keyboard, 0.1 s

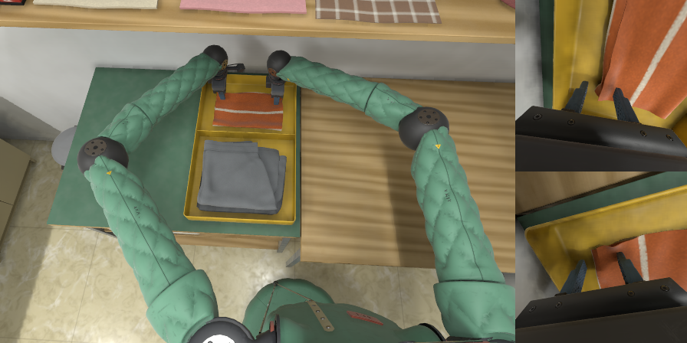R 70 1017 737, 1 99 11, -5 11 -99, 56. L -149 1004 750, 1 99 10, -2 10 -99, 47. Base. Camera 1046, -1 93 37, 100 1 0

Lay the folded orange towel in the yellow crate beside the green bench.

L> a1 r1 w2 x5
